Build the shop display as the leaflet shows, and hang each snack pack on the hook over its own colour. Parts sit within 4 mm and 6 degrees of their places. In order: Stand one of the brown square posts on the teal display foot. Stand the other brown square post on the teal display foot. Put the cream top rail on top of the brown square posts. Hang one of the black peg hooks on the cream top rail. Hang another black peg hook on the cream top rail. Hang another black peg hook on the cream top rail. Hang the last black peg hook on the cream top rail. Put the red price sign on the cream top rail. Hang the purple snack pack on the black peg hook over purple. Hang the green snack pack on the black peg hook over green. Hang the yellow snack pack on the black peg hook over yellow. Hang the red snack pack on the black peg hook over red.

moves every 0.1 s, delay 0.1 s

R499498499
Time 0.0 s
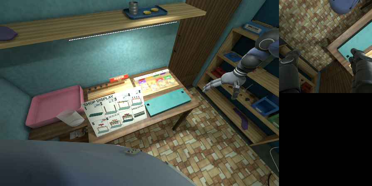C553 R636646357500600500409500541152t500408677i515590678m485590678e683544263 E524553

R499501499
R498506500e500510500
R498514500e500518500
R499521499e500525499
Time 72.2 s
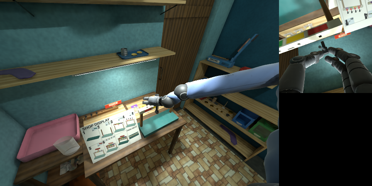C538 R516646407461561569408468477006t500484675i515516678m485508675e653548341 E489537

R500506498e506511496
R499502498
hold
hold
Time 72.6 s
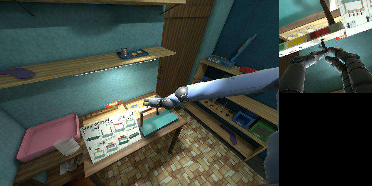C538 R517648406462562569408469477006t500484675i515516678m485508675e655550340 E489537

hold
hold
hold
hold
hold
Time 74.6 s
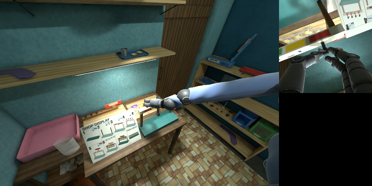C538 R516650407457561566410463475006t500483676i515515677m485508675e657554337 E489537

Rt500507497m500499500
R498498498
hold
R499497498
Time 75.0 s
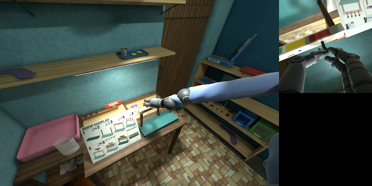C538 R516650407457561566410463475006t500483676i515515677m485508675e657553338 E489537

R500495499
R499494499
R499495499
R499496499
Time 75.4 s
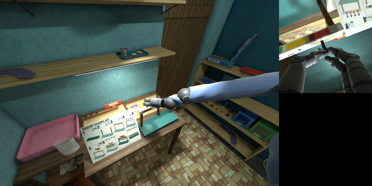C538 R516649407457561566410463475006t500483676i515515677m485508675e657553337 E489537

hold
hold
hold
R498499499500501500500
R498500499501503500500
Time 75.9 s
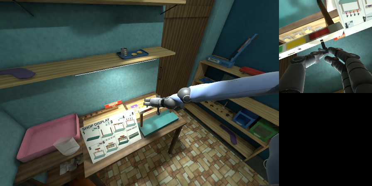C538 R516649407457561566410463475006t500483676i515515677m485508675e657553337 E489537

R498501499501504499500
R498502499
R499503499
R500503499
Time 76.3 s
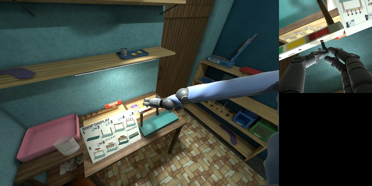C538 R516650407460561568409464479006t500483676i515515677m485508675e656553339 E489537

R500503499
R499504498
R499504498
R499504499
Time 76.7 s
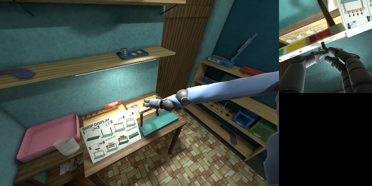C538 R516652407460561568409464479006t500483676i515515677m485508675e655555340 E489537

R499504499
R499504499
R499504499e501502500
R499505498
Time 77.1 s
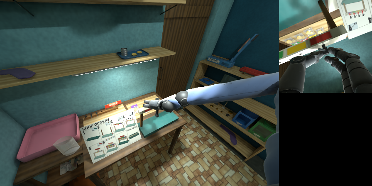C538 R516655407460561568409464479006t500483676i515515677m485508675e655556340 E489537

R499505498
R499504498
R499503499
hold
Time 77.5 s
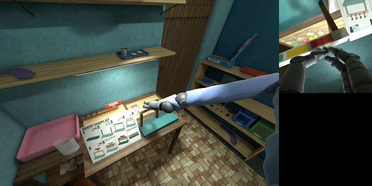C538 R516657407460561568409464479005t500484676i515516677m485508675e655557340 E489537

R499498498
hold
hold
hold
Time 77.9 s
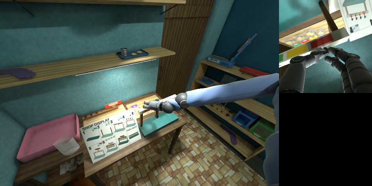C538 R516657407460561568409464479005t500484676i515516678m485508675e655557340 E489537

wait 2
R499498499t500504499i500492497
R499497499t500501500i500498500
R500495498t500499500i500501500m500501500
R500493497t500498500i500503500m500503500
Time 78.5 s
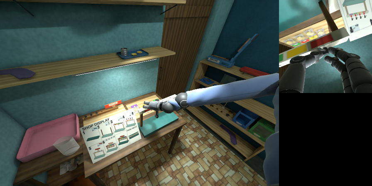C538 R516656407460561568409464479007t500483676i515516678m485508675e655557340 E489537

R501486495t500497499i500503499m500504500
R500480494t500495500i500505500m500508501
R493480498t500494500i500505500m500511502
R481484505m500510502e485487514
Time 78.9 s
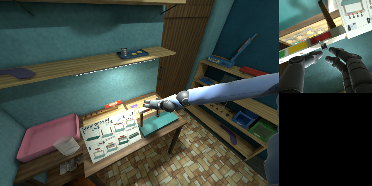C538 R517651405460561568409464479016t500479676i515521678m485513676e656554339 E489537

R464488514m500508501e468488530
R452492521m500505501e455487539
R444495525e445489544
R441496526e442494542
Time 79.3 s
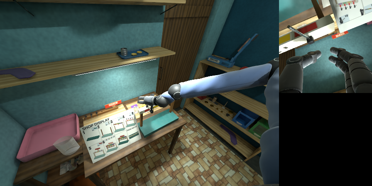C538 R501647413459561568409464478025t500475676i515523678m485523677e637548355 E489537

R440500524e441498537
R440502523e439501535
R440507522501500499500e439505530
R439511521e438509527
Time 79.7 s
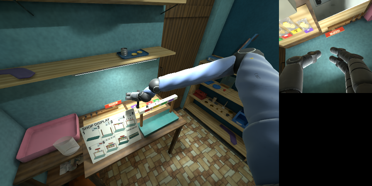C538 R476648424460561568409464479026t500475676i515523678m485523678e610548371 E489537

R438514520501500499500e437513524
R439517518e438515520
R440521515501500499500e439520516
R441523512e440522513
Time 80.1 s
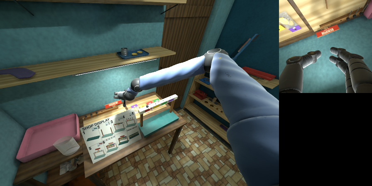C538 R450655432461561568409465478026t500475676i515523678m485523678e583553380 E489537

R442525510e442525510
R443527509501500499500e441528505
R443531507e441530503
R443532506502500499500e440529500
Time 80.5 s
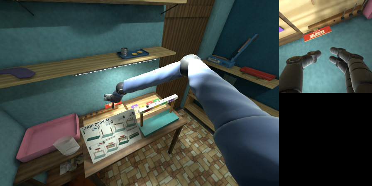C538 R425667437462562569408467478026t500475676i515523678m485523678e557564382 E489537

R444534504e440530496
R446536503e440531492
R447538502e443533489
R450539501501500499500e443536485
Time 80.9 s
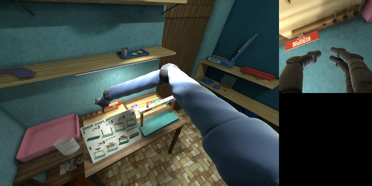C538 R402682440462561569408468478026t500475676i515523678m485523678e532576379 E489537

R456541500e448535483
R465540499e455534482
R480533499e472527486
R492524499e486518491
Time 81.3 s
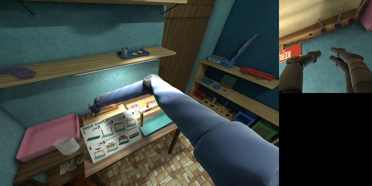C538 R385699440463562570407469478026t500475676i515523678m485523678e514589373 E489537

R500515500
R501507499
R501501500
hold
